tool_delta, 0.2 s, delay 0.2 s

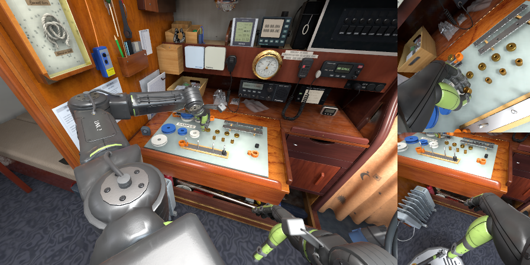R 155 466 165, -51 86 5, 29 12 95, 96, tips 15 -12 123, 21 106 124, 4 106 125, -13 107 122, -28 104 102. L 25 446 592, 0 100 0, -30 0 -95, 6, tips 15 -36 124, 24 -60 125, 6 -54 124, -10 -41 57, -21 -41 52. Base. Head 59 38. Camera 530, 0 62 78, 100 0 0

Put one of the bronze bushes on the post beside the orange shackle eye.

R501499500 L491564492500500500494t501490497i499509497m500502499r500499499l500500499 B500500500
